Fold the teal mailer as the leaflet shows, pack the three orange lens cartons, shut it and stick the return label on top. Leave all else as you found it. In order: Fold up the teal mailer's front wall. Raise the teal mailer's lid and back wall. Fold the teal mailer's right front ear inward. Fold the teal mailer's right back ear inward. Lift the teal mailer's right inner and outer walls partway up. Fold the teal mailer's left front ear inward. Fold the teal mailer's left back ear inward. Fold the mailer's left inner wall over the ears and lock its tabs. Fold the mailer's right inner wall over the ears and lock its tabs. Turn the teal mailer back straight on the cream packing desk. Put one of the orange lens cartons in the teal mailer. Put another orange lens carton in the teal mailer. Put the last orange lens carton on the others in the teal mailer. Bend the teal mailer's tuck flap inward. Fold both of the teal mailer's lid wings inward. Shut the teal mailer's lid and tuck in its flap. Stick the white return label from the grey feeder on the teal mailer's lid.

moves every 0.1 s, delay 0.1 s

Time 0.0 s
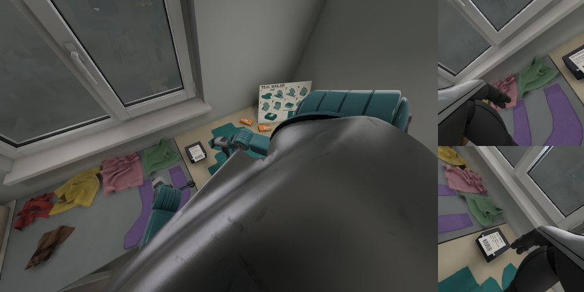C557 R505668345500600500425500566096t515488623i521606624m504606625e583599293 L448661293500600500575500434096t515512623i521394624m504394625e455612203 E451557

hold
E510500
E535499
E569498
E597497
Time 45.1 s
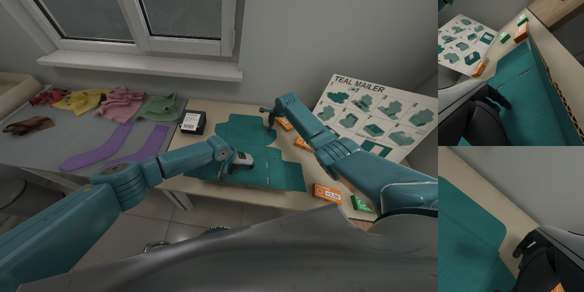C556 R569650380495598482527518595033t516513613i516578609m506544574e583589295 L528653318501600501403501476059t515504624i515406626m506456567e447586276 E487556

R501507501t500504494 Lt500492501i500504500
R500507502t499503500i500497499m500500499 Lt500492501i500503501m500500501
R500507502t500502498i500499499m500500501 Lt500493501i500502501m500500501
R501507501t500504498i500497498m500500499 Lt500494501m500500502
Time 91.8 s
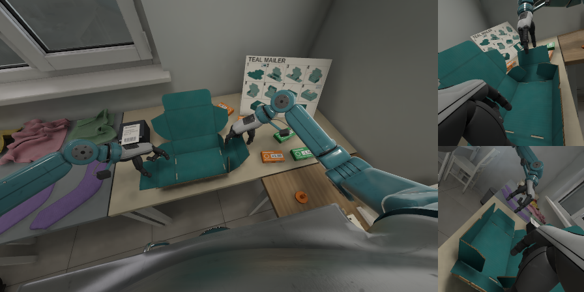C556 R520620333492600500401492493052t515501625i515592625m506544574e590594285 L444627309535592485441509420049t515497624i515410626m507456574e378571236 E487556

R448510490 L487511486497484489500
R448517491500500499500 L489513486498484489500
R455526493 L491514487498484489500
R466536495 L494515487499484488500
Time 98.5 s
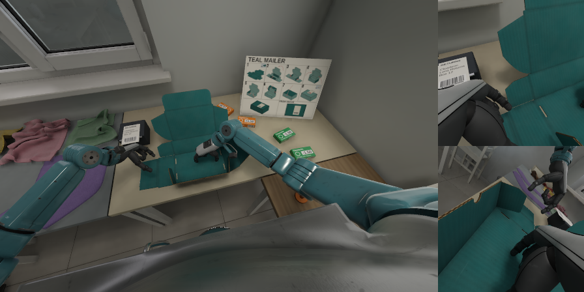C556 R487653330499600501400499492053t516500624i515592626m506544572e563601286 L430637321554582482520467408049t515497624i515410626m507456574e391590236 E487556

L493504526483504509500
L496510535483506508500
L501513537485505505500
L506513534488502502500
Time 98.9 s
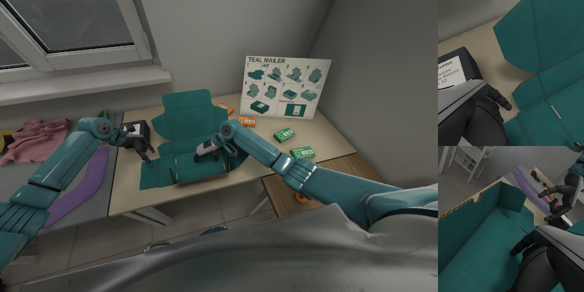C556 R487653330499600500400499492053t516500624i515592626m506544572e563601286 L428640332543580459518448417049t515497624i515410626m507456574e401585260 E487556

L513512521494498496500
L518508507500493491500
L514500491502491490500
L508491482503492490500
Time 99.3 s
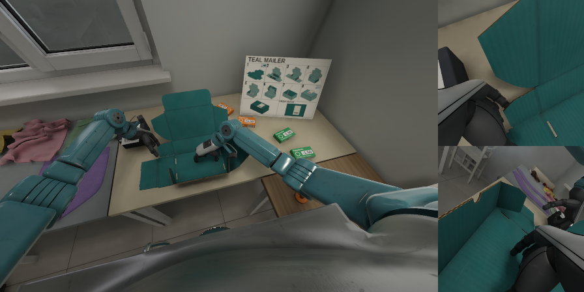C556 R487653330499600500400499492053t516500624i515592626m506544572e563601286 L435642336554574459519442420049t515497624i515410626m507456574e407585264 E487556

Rm500500501 L505490480503492489500
Rt499502501 L507493482503491486500
L510495484503490484500i500502500
L512496485503489484500
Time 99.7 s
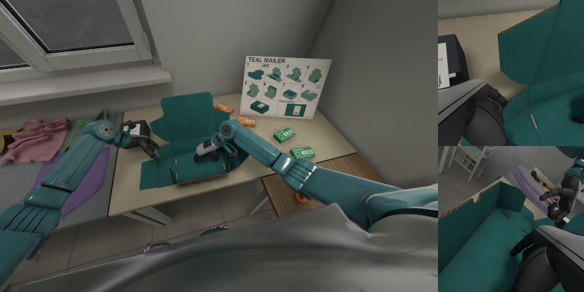C556 R487653330499600500400499492053t516499624i515591626m506544573e563601286 L438638328571564471518443420050t515497624i515408625m507456574e401591250 E487556

Rt499505500i500499500 L515498487503489484500
Rt499509500i500495500m500500498 L517499489503489485500i501503500
Rt499510500i500493500m500500497 L521501493502492489500
Rt499508501i500495501m500500497 L526503498501496493500i500502500
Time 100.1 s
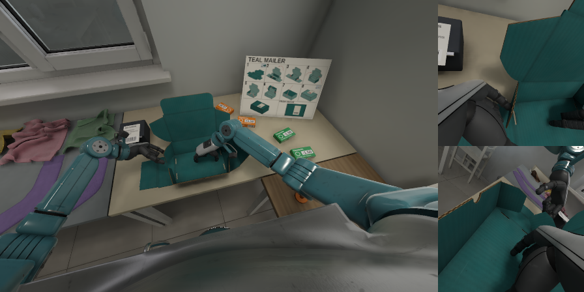C556 R487653330499600500400499492053t516499624i515592625m506544571e563601286 L446637324585550485519443420049t515497624i515410625m507456574e401597239 E487556

Rt499507501i500496501m500500497 L528506504
Rt499505501i500497501m500500497 L526510509
Ri500498500m500500499 L521511513
Rm500500501 L517511513
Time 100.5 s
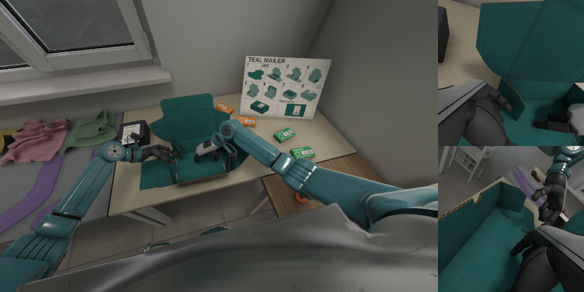C556 R487653330499600500400499492053t516500624i515591626m506544568e563601286 L456640327587547486518442420048t515497624i515412625m507456574e407600242 E487556

Rt499506500i500497500 L510508509
Rt499505500 Li501499500
Ri500498500 Li501498500
Rt499504501 Li500498500
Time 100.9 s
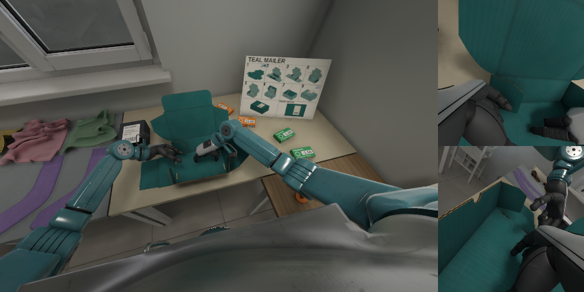C556 R487653330499600501400499492053t516499624i515592625m506544569e563601286 L459641329587547486518443420048t515497624i516411625m507456574e409601244 E487556

Ri500499501m500499501 Li500498500
Rt499503501m500499502
Li500498500
Rt499504500i500498500
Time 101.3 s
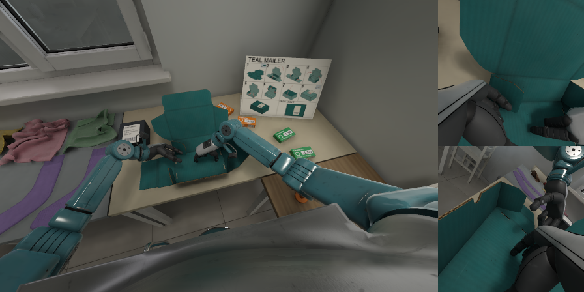C556 R487653330499600501400499492052t516500624i515591626m506543571e563601286 L459641329587547486518443420049t515497624i516410625m507456574e409601244 E487556

Rt499509500i500494500m500501499 Li499498500
Rt499513500i500490500m500500497
Rt499512501i500491501m500500497 L495498497
Rt499509501i500493501m500500497 L488495490e486497488
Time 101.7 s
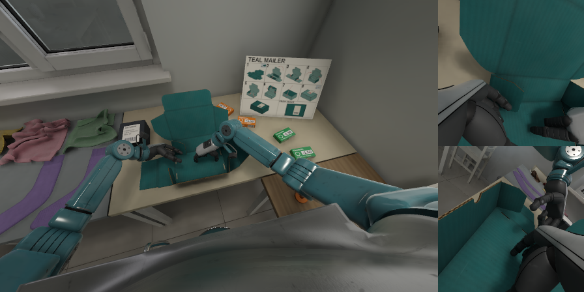C556 R487653330499600500400499492053t516500624i515592625m506543569e563601286 L458641328587547486518443420049t515497624i515409626m507456574e408601243 E487556

Rt499507501i500495501m500500497 L478494486
Rt499506500i500497500m500501498 L470496487
Rt499505500m500500501 L465497490501501500500i501500500
Ri500498500m500500502 L464497493502503502500
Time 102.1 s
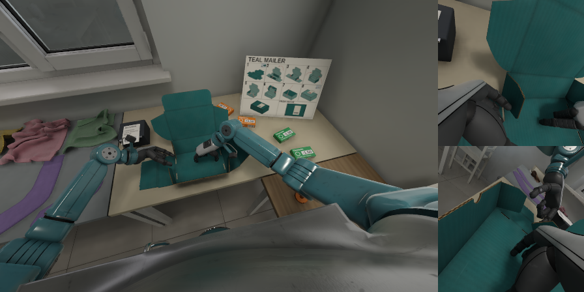C556 R487653330499600500400499492053t516500624i515592625m506544567e563601286 L447639322587548486518443420050t515497624i515409626m507456574e401598237 E487556

Rt499504501m500500503 L467493496505507505500i500501500
Ri500499501 L474488497507511508500
Rt499503501m500500502 L479484497508513510500
Ri500499500m500500502 L481483497509513511500
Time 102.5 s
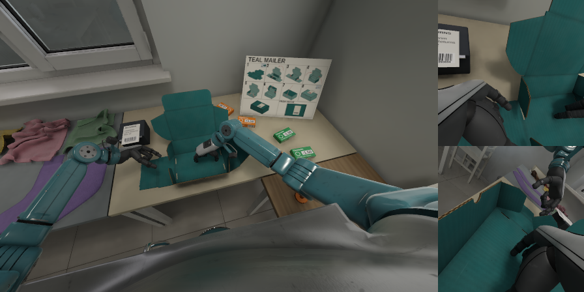C556 R487653330499600500400499492053t516500624i515591626m506544570e563601286 L435634320579558480512453413049t515497624i515409626m507456574e395594236 E487556

Rt499505501i500497500 L482486498509514510500
Rt499509500i500493500m500500499 L485490498509515509500
Rt499510501m500500497 L490494498509515508500
Rt499509501 L493497499510515507500
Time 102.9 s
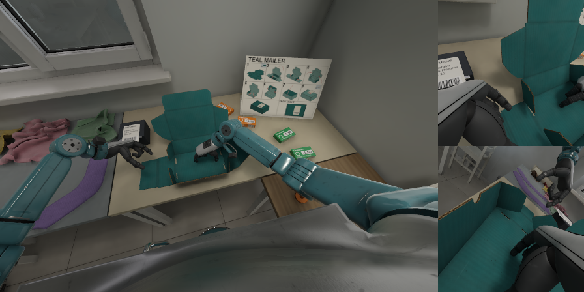C556 R487653330499600500400499492053t516500624i515591625m506544569e563601286 L428630318565571474499466406049t515497624i515409626m507456574e391590236 E487556

Rt499507501i500495501m500500497 L494500499510516506500
Rt499506500i500497500 L495502499509516506500
Rt499505500i500498500m500500501 L496503500509516506500
Rt499506500i500497500 L497503500509516505500
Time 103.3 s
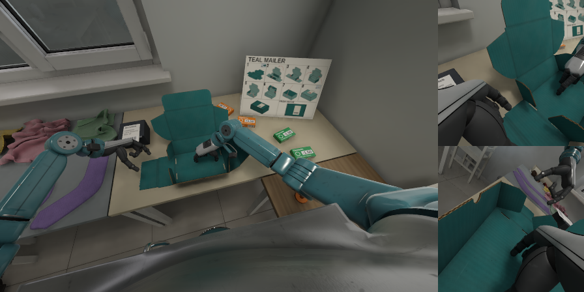C556 R487653330499600500400499492053t516500624i515592625m506544567e563601286 L426631317552581471479479404049t515497624i515409626m507456574e390588237 E487556

Rt499505501i500497501 L498503500509516505500
Rt499504501i500498501m500500501 L498504499509517505500
Rm500500502 L498505499509517505500
Rt499503500i500499500 L499505499509516505500
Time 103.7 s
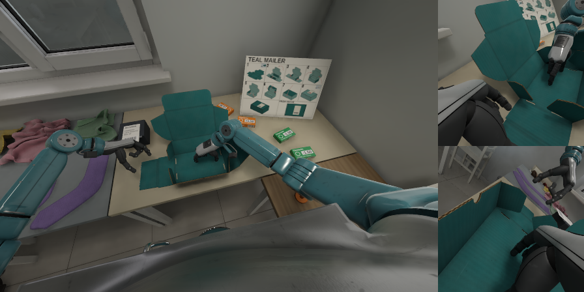C556 R487653330499600500400499492053t516500624i515591626m506544569e563601286 L424632317538588471458489410049t515497624i515409626m507456574e390588239 E487556

Rt499507500i500496500 L499505499509516505500
Rt499509500i500494500m500500498 L498506498509517504500
Rt499508501i500495501m500500497 L497506498509517504500
Rt499506501i500496501 L498506498509516504500
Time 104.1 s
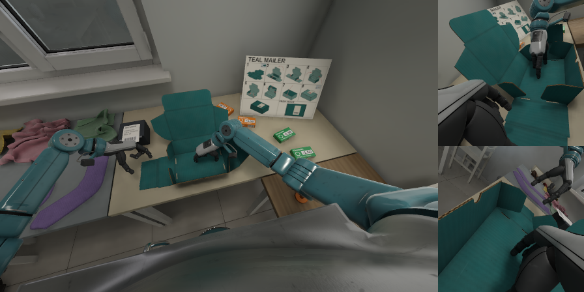C556 R487653330499600500400499492053t516500624i515592625m506544568e563601286 L423634316526594476438497422049t515497624i515409626m507456574e391588239 E487556

Rt499505501i500497501 L498507497509516504500
Ri500498500m500500501 L497508496509516503500
Rm500500502 L497509496510517502500
Rt499507500i500496500m500500501 L497509495510517502500
